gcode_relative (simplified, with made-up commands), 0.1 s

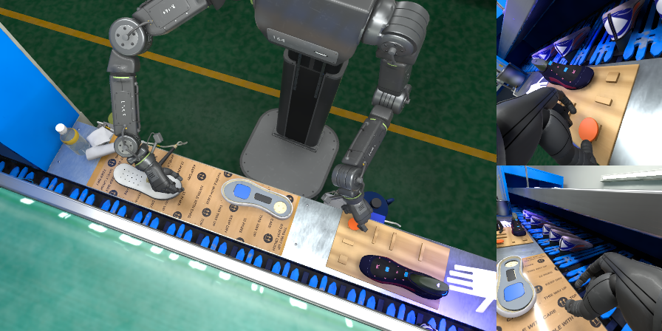R 521 -208 152, -29 50 -82, 78 62 10, 12, tips 13 22 105, 13 57 105, 6 36 62, -8 33 55, -18 32 50. L 378 325 57, 0 -1 -100, -47 -88 1, 29, tips 13 -11 91, 13 -68 91, 5 -36 62, -8 -34 56, -18 -33 50. Base. Camera 753 157 1252, -32 -17 -93, -42 91 -2

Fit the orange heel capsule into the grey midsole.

T1 G91 G1 X0.0 Y0.0 Z0.0 A0.0 B0.0 C0.0 S12.4
T2 G91 G1 X-0.3 Y0.8 Z0.0 A0.0 B0.0 C0.0 S28.8
